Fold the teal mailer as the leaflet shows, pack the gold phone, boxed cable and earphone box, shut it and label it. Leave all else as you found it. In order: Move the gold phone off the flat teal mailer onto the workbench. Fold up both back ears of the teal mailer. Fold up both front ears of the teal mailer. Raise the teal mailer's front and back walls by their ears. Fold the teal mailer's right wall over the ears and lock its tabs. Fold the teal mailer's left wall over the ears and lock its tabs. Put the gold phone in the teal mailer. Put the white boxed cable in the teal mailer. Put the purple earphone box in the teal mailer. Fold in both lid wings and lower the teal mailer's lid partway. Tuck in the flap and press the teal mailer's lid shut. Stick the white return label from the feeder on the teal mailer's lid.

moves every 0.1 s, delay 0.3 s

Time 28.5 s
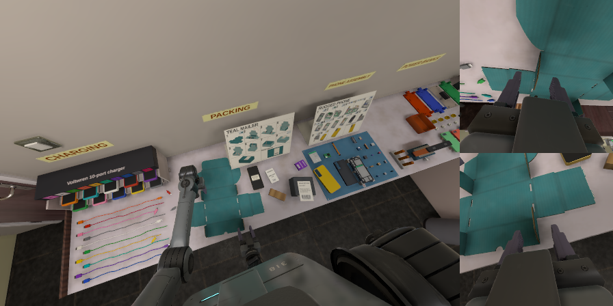C569 R519737234483567572598507517050e581640195 L456734279512592461598494517056e455643220 E480569

R499506506 L501512495493500499500
R499505506 L501508497495500499500
L501503498
hold
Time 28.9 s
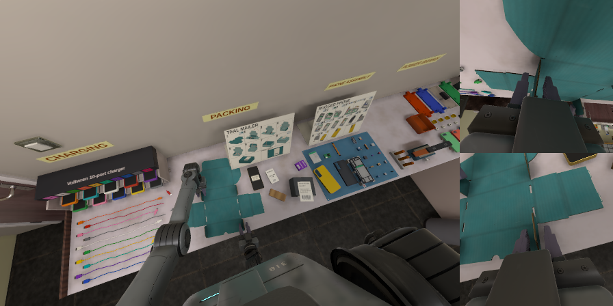C569 R518740237483567572598507517029e579641196 L457740277513585448598496517030e453634237 E480569

hold
R500500500500500500470 L500500500500500500470
hold
R500500500
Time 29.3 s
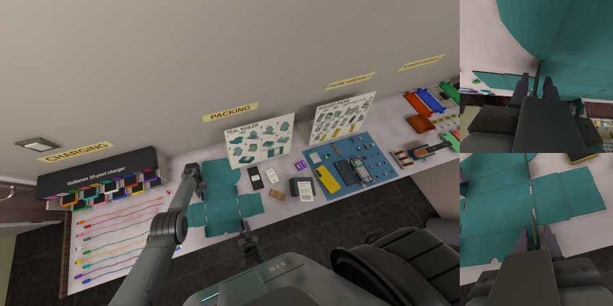C569 R518741238483567572598507517029e579641197 L457741276513584447598495517030e452631241 E480569

L500500500
hold
hold
hold
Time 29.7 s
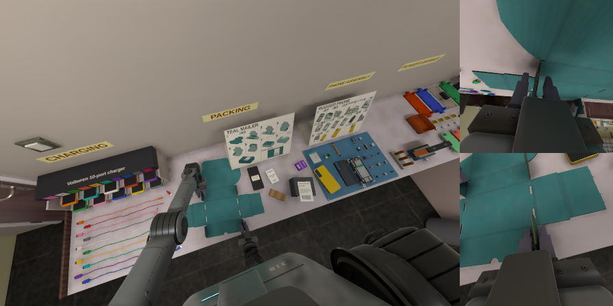C569 R518741238483567572598507517007e579641197 L457741276513584447598495517019e452631241 E480569

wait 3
R504500493498499500500 L501500494
R507499487496498499500e515497501 L503500488500499501500
R509499483494498499500 L504501484500498501500
R508500487494498499500 L503500487
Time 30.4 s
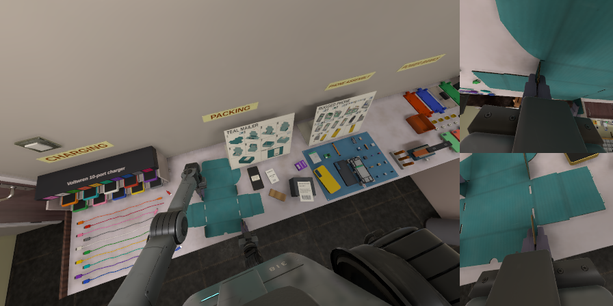C569 R518741238483567572598507517006e580641197 L457741276513584447598495517007e453633238 E480569

R505500492495498499500 L501500490501498501500
R503500495495499499500 L501499490503498502500
R501500498493499499500 L500498493507499503500
R501499501491500499500 L501498495511499503500
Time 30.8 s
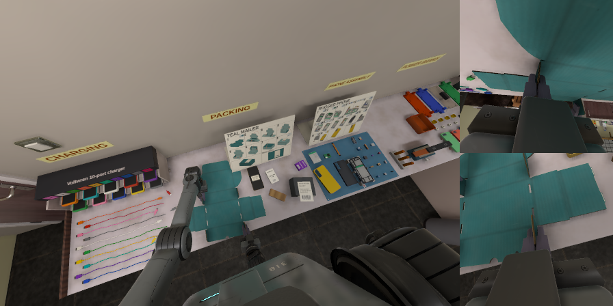C569 R520740233482572567598508518006e586640197 L459741270514584447598496519007e455641226 E480569

R501499503487501499500 L501497497514500503500
R500499504483501499500 L501496497515500503500
R500499505481501500500 L501496497515500503500
R500499505481502502500 L501497496515500503500
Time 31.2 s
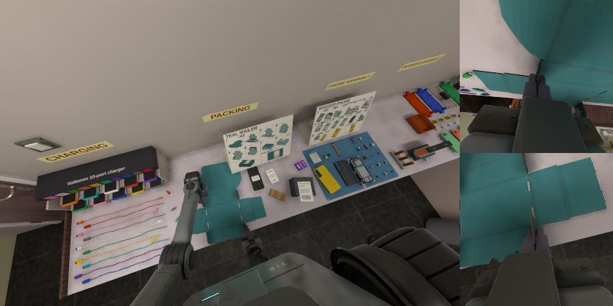C569 R521740233482580558598508518006e592639199 L459740267511590458598497520007e457646209 E480569

R500500506482504503500 L502497496515500503500
R500500506483505503500 L503498496515501503500
R501501507483506504500 L504498496516501503500e505499465
R502501507483507505500 L505498495516501503500
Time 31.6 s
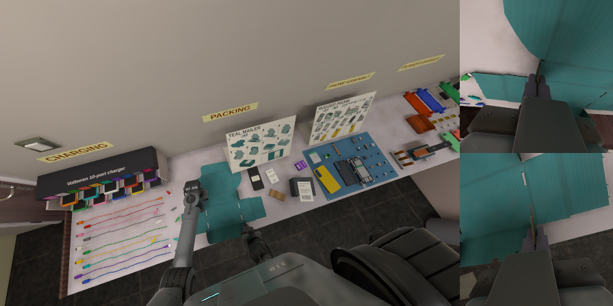C569 R521739234482593533598514513006e601637203 L460738266507598479598497520007e458649192 E480569

R503502507484509505500 L506498495515501503500
R502502508484510504500 L505499495515501503500
R503503508485510504500 L506499495515502502500
R503503508486511504500 L506499494515502502500
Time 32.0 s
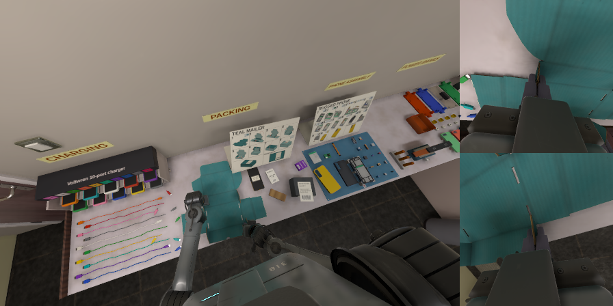C569 R522739236478597509597522501006e605635204 L461737264502600502598498519007e459648178 E480569

R503504508485512503500 L507500494515501503500
R502504507485512503500e476511502 L507500494514501503500
R502504507485513502500 L507500495514502503500
R502505507485513500500 L507501494515502503500
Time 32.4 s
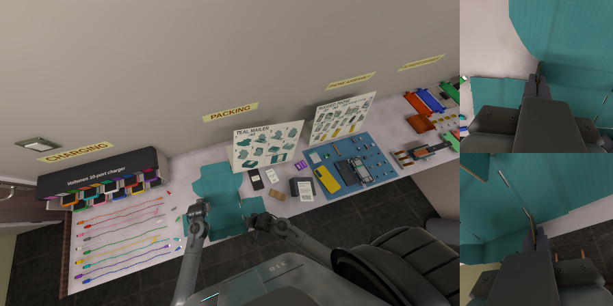C569 R524739238471595488595527483006e598637200 L462736263498597525598498519007e459645166 E480569

R501505506485512500500 L507501494515502503500
R501505506485512500500 L507502494514502503500
R501505505484512498500 L508503493514502503500
R499505504484511497500 L507504492515502503500
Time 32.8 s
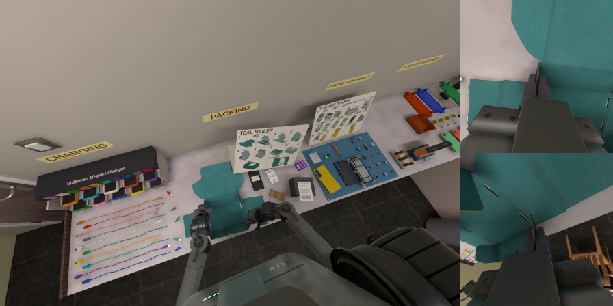C569 R526739240465589471590523462006e588642205 L463735261493588546598498519007e459642157 E480569

R499505504484511497500 L507505492515502502500
R499505503485510498500 L507507492514502502500
R499504501492507498500 L507508492513501502500
R499503500498503499500 L507510492512501502500
